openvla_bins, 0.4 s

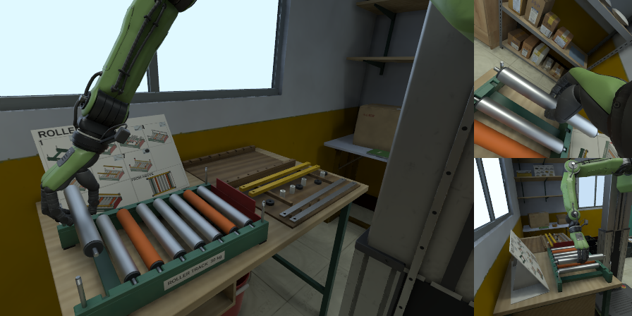R -323 115 507, 5 91 42, -75 31 -58, 26, tips 16 25 124, 21 66 126, 4 66 125, -13 66 121. Base. Camera 445, 4 -94 -34

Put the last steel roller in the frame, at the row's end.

135 132 123 128 131 129 30 128 128 128 128 128 128 128 128 128 128 128 128 128 128 128
